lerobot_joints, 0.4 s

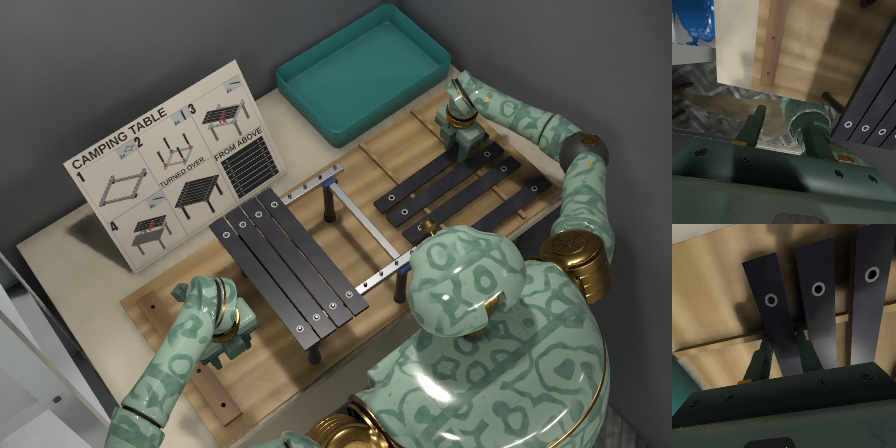R joints 64 55 -63 72 -138 101 73, 523 -443 37, -1 1 -100, -100 1 1, 33. L joints 129 66 -108 132 -108 109 28, 354 268 259, 0 -1 -100, -2 -100 1, 50. Torso joints 326. Base. Camera -177 406 1557, 41 -29 -86, -62 -78 -3
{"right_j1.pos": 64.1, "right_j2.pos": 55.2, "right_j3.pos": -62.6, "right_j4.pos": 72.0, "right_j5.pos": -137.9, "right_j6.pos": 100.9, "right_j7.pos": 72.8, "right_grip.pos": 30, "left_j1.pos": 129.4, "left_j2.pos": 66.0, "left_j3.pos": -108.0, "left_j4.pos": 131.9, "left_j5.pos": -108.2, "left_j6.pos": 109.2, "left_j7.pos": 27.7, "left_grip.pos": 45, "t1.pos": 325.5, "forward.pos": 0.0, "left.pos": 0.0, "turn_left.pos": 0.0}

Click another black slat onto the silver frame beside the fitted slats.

{"right_j1.pos": 65.9, "right_j2.pos": 56.5, "right_j3.pos": -63.0, "right_j4.pos": 74.0, "right_j5.pos": -138.1, "right_j6.pos": 103.4, "right_j7.pos": 72.6, "right_grip.pos": 21, "left_j1.pos": 129.4, "left_j2.pos": 66.1, "left_j3.pos": -108.0, "left_j4.pos": 131.9, "left_j5.pos": -108.2, "left_j6.pos": 109.2, "left_j7.pos": 27.7, "left_grip.pos": 45, "t1.pos": 325.6, "forward.pos": 0.0, "left.pos": 0.0, "turn_left.pos": 0.0}
